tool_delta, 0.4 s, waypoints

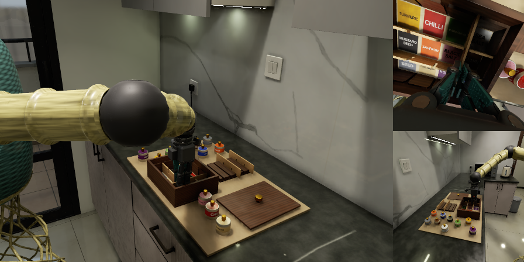R -33 588 938, 0 100 -1, 52 0 -85, 3. Base. Camera 656, 1 39 92, 100 -3 0

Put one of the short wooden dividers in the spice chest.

R500500507500500500510 B500500500
